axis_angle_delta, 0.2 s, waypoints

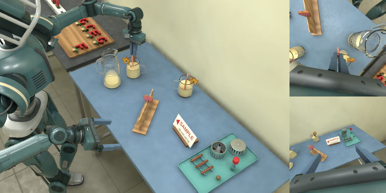R 461 -270 290, 82 39 -42, 44 -90 1, 110. L 482 292 232, -6 -13 -99, -86 52 -2, 6. Base. Camera 626 -911 1176, -5 69 -72, 100 7 0

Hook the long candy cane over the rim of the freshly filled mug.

right position: 0.0 0.0 0.0
left position: -1.0 3.4 -0.5; rotation: -0.01 0.03 1.00 9.8; gripper: 0.0
base: 0.0 0.0 0.0
